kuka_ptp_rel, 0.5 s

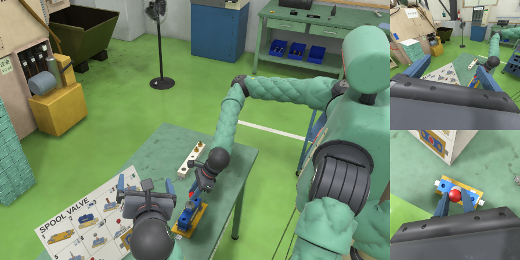R joints 72 25 -100 126 -142 75 71, 561 115 157, 40 30 -87, 59 -81 0, 28. L joints 3 46 41 131 -71 75 -38, 533 458 567, 59 -78 -19, -80 -54 -27, 110. Torso joints 828. Base. Camera 174 921 1169, 34 -72 -60, -90 -43 1

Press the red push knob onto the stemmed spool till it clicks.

R: PTP_REL {A1 -0.77, A2 -0.52, A3 -0.96, A4 -1.93, A5 -1.19, A6 -1.48, A7 -0.20}
R: GRIP(18.8)
L: PTP_REL {A1 -0.04, A2 -0.03, A3 0.03, A4 0.09, A5 -0.02, A6 -0.01, A7 0.02}
